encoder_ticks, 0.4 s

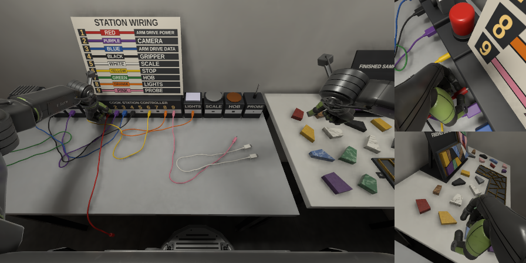R joints 107 69 -112 114 -127 93 -43, 483 -419 1025, 34 4 -94, 9 -100 0, 11, tips 17 28 106, 18 65 108, 7 43 74, -10 40 66, -22 39 59. L joints 84 43 -111 51 -95 53 -72, 640 431 864, 29 -41 -86, -11 -91 40, 1, tips 18 -37 106, 18 -61 107, 7 -44 74, -10 -40 66, -21 -39 59. Torso joints 452. Base. Head 0 51. Camera 99 0 1415, 62 0 -78, 0 -100 0
3268,2835,777,3347,609,3109,1555,11,17,28,106,18,65,108,7,43,74,-10,40,66,-22,39,59,3002,2541,787,2623,965,2648,1227,1,18,-37,106,18,-61,107,7,-44,74,-10,-40,66,-21,-39,59,452,0,0,2048,2049,2633

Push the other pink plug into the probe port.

3269,2836,777,3348,608,3109,1555,11,17,29,106,18,65,108,7,43,73,-10,40,66,-21,39,59,3001,2540,788,2621,968,2647,1218,0,19,-44,102,20,-52,103,7,-44,68,-10,-40,60,-20,-40,55,452,0,0,2048,2049,2633
